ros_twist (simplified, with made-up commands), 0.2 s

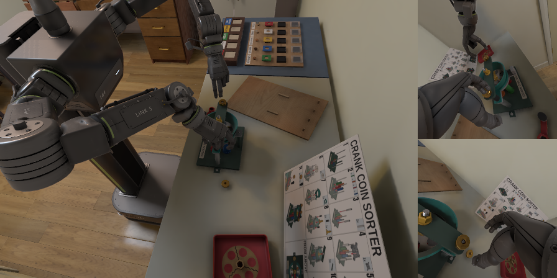R 526 -165 1006, 0 0 -100, 100 -8 0, 58, tips 13 4 105, 20 74 105, 5 74 105, -8 33 55, -18 33 49. L 482 67 1009, 0 0 -100, -37 93 0, 55, tips 13 -5 105, 20 -73 106, 5 -73 105, -8 -34 56, -18 -33 50. Base. Camera 629 -543 1556, -19 57 -80, 98 19 -10

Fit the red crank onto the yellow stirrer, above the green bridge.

right_twist: {linear: {x: 0.009, y: -0.018, z: -0.048}, angular: {x: 0.00, y: 0.01, z: 0.40}}
right_gripper: {position: 0.058}
right_thumb: {thumb_x: 0.000, thumb_y: 0.000, thumb_z: 0.000}
right_index: {index_x: 0.000, index_y: 0.000, index_z: 0.000}
right_middle: {middle_x: 0.000, middle_y: 0.000, middle_z: 0.000}
right_ring: {ring_x: 0.000, ring_y: 0.000, ring_z: 0.000}
right_little: {little_x: 0.000, little_y: 0.000, little_z: 0.000}
left_twist: {linear: {x: -0.023, y: 0.031, z: -0.002}, angular: {x: 0.01, y: -0.01, z: 0.71}}
left_gripper: {position: 0.055}
left_thumb: {thumb_x: 0.000, thumb_y: 0.000, thumb_z: 0.000}
left_index: {index_x: 0.000, index_y: 0.000, index_z: 0.000}
left_middle: {middle_x: 0.000, middle_y: 0.000, middle_z: 0.000}
left_ring: {ring_x: 0.000, ring_y: 0.000, ring_z: 0.000}
left_little: {little_x: 0.000, little_y: 0.000, little_z: 0.000}
cmd_vel: {linear: {x: 0.000, y: 0.000}, angular: {z: 0.00}}
